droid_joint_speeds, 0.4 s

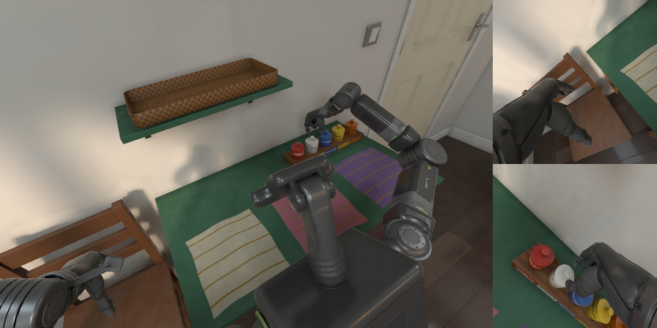R joints 127 67 -72 89 86 -83 12, 624 -392 868, 0 0 -100, 98 18 0, 16, tips 15 25 125, 15 69 125, 7 43 74, -10 40 66, -21 39 60. L joints 151 93 -68 121 101 -108 30, 384 411 923, 0 0 -100, -100 0 0, 96, tips 15 12 123, 21 -106 124, 4 -106 125, -13 -107 122, -28 -104 102. Torso joints 43. Base. Camera 46 190 1416, 69 -30 -66, -48 -87 -10

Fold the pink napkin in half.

[0.09, 0.13, 0.09, 0.36, 0.02, -0.20, 0.29, 0.78, -0.001, -0.006, 0.000, 0.000, 0.005, 0.000, 0.000, 0.000, 0.000, 0.000, 0.000, 0.000, 0.000, 0.000, 0.000, 0.00, 0.00, 0.00, 0.00, 0.00, 0.00, 0.00, 0.00, 0.000, 0.000, 0.000, 0.000, 0.000, 0.000, 0.000, 0.000, 0.000, 0.000, 0.000, 0.000, 0.000, 0.000, 0.000, 0.000, 0.000, 0.000, 0.000]
